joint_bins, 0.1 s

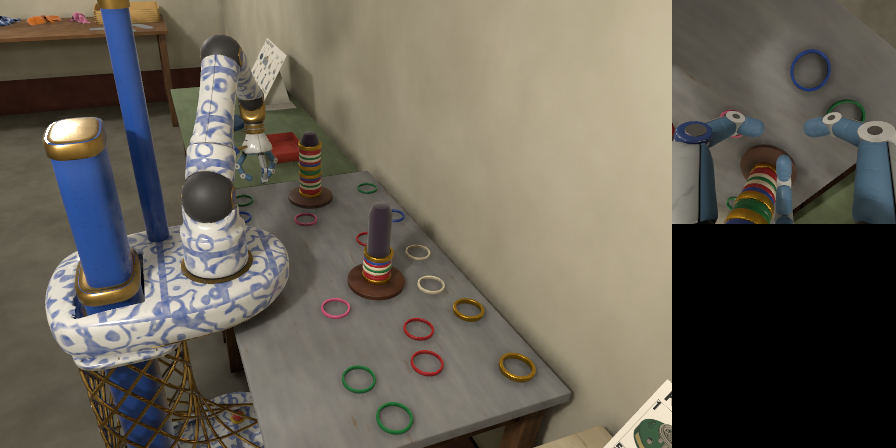R joints -71 42 -3 89 -3 60 -25, 251 440 116, 1 -19 -98, -8 98 -19, 48, tips 0 -32 133, 27 16 133, -28 16 133. Torso joints 557. Base. Camera -9 -990 837, 29 80 -52, 95 -33 2

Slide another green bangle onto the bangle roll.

124 140 129 112 128 132 133 86 128 128 128 128 128 128 128 128 128 128 128 128 128
